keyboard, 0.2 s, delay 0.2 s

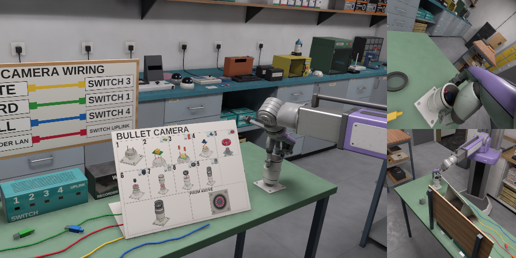R 316 502 1109, 0 100 -1, 63 1 77, 64, tips 15 8 122, 24 87 123, 6 87 123, -9 30 74, -18 31 65. Base. Camera 604, 3 35 94, 100 -8 0

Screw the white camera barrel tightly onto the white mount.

> q23 x1 ring 0 1 1
